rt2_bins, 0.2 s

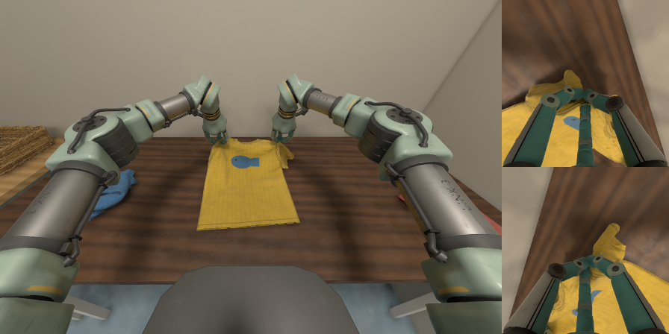R 731 -122 928, 40 0 -92, -92 1 -40, 0, tips 0 -2 146, 6 5 148, -8 3 148. L 725 134 926, 41 0 -91, 91 0 41, 3, tips 0 4 148, 10 -6 147, -12 -7 147. Base. Head 0 40. Camera 112 0 1297, 76 0 -65, 0 -100 0

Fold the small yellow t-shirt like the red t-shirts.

0 128 128 128 128 128 128 157 128 128 128 128 128 128 128 128 128 128 128 129 128 128 128 175 128 128 128 128 128 128 128 128 128 128 128 128 128 128
